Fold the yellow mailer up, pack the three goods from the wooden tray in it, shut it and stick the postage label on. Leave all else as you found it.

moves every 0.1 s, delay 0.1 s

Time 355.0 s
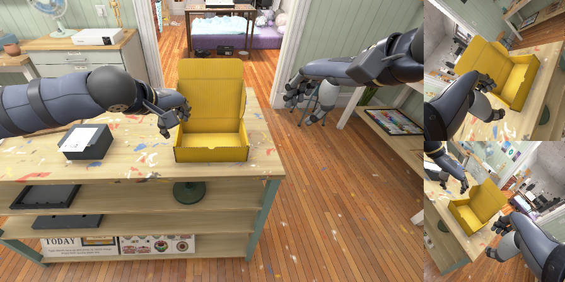C542 R546559338490598519455479587040t515519624i521574625m504575625r487575622l472576609e630547277 L476583355497597525447520418058t515490624i521417626m504417626r488416622l473413609e390549293 E499542

L486487489499498498500t500503500r500497500
L486487489499498498500t500506500i500494500m500494500r500495500
L486487489499498498500t500504500i500496500m500496500l500496499
L486487489499498498500t500506500i500495500m500495500r500494500l500495499
L486487490499498497500i500496500m500496500l500495499
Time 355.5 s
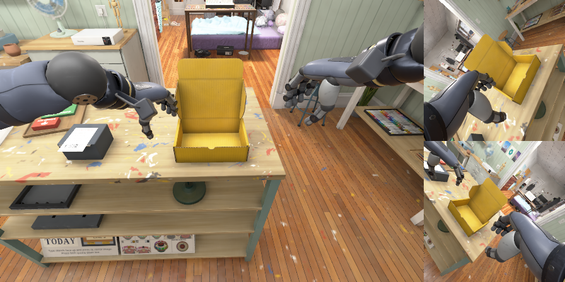C542 R546559338490598519455479587040t515519624i521574625m504575625r487575622l472576609e630547277 L469576349500597523451520415071t515496624i521410626m504410626r488410622l473408608e384547286 E499542

L486487489499498497500t500505500i500495500m500495500r500495500l500496498
L486487489498498498500t500504500i500496500m500496500r500496500l500497499
L486487489498497498500t500505500i500495500m500495500r500495500l499495498
L486487489499497498500t500504500i500496500m500495500r500495500l499494497e491495485
L486487489499498498500t500504500i500496500m500495500r500495500l499495498e491495484
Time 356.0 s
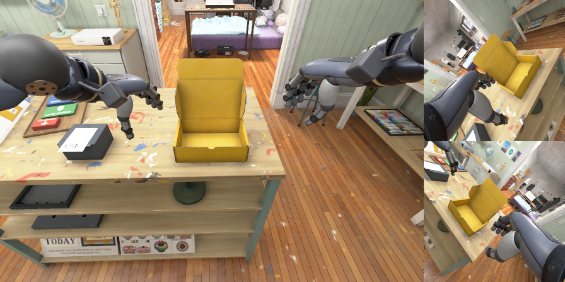C542 R546559338490598519455479587040t515519624i521574625m504575625r487575622l472576609e630547277 L462570344503598521455520413085t515503624i521403626m504404626r487403622l473404607e378546278 E499542

L486487489499498498500t500504500i500496500m500495500r500496499l500496498
L486487489499498498500t500504499i500496499r500496499l500495497
L486487489499498498500t500504499i500497499m500496500r500496500l500495497
L487487489499498498500t500503499i500496499m500496500r500496500
L487488490499498498500l499496498
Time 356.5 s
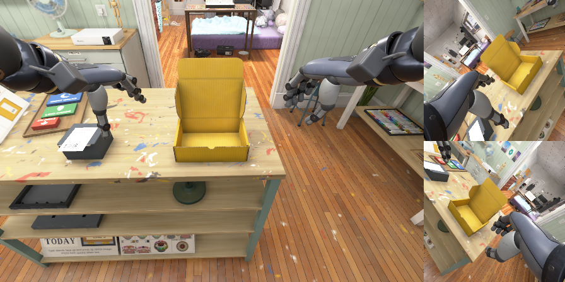C542 R546559338490598519455479587040t515519624i521574625m504575625r487575622l472576609e630547277 L454562337507598520460521411096t515510624i521398626m504396626r487395622l473399604e373544269 E499542

L492493494
L497498498499499499500
hold
L500500501500500500500
hold
